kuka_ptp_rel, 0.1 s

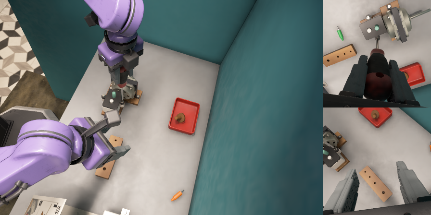R joints 105 61 85 101 81 72 -24, 591 -210 227, 42 41 -81, 70 -72 0, 60. L joints 122 -8 51 47 -6 -102 28, 584 -29 231, 0 0 -100, 71 70 0, 32. Torso joints 748. Camera 640 -404 788, 9 46 -88, 99 6 13

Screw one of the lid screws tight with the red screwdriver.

L: PTP_REL {A1 -0.78, A2 0.57, A3 1.99, A4 0.15, A5 -1.75, A6 -0.86, A7 -10.37}
L: GRIP(0.9)
